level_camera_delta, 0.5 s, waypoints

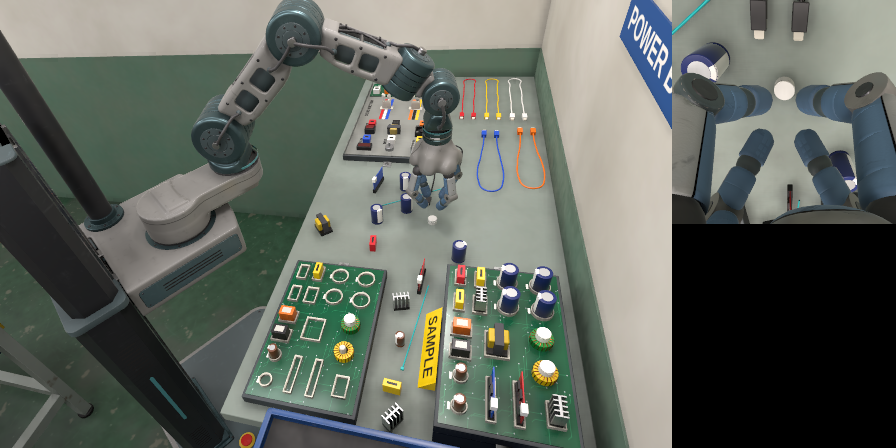R 151 653 767, -1 100 0, 45 0 -90, 33, tips 0 -26 157, 26 0 157, 0 26 157, -26 0 158. Base. Camera 1531, -8 68 73, 99 12 0

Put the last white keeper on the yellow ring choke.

R500562500500500500501t500500500i500500500m500500500r500500500 B500500500
